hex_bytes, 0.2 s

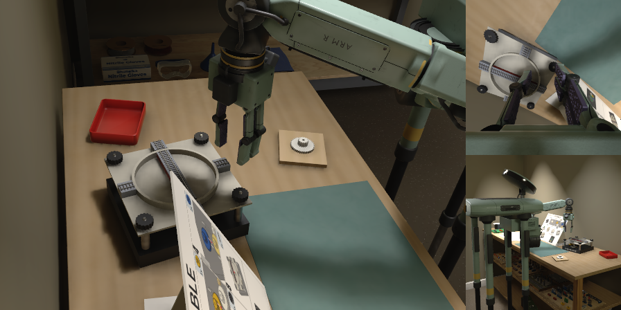R 42 521 675, 1 100 1, 79 0 -62, 43. Base. Camera 703, 5 63 78, 100 -7 0

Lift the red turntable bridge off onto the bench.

7B07637E47F77EF62CAD8800800800
